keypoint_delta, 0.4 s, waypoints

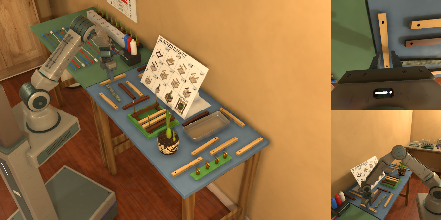R -348 1264 1725, 0 100 0, 59 -1 -81, 30. Base. Camera 1298, -1 66 75, 100 2 0

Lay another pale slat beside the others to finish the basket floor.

R500518499500499501500499501
